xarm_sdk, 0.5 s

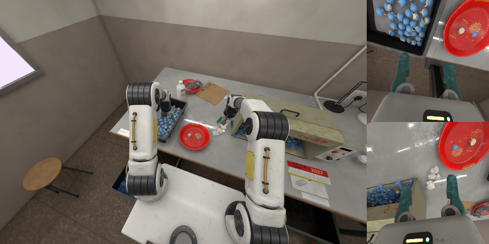R 546 -65 1041, 0 0 -100, 0 100 0, 72. L 483 315 1008, 0 0 -100, 0 -100 0, 72. Camera 14 27 1676, 57 21 -80, 34 -94 0
right.set_servo_cartesian([546.3, -65.1, 1041.2, -180.0, -0.1, -180.0])
right.set_gripper_position(850)
left.set_servo_cartesian([483.2, 315.0, 1008.0, 179.9, 0.1, 0.0])
left.set_gripper_position(850)

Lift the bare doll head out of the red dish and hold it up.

right.set_servo_cartesian([537.5, -47.4, 1013.5, -195.1, -4.4, -190.4])
right.set_gripper_position(543)
left.set_servo_cartesian([503.5, 255.9, 935.2, 180.0, -4.6, 2.4])
left.set_gripper_position(567)
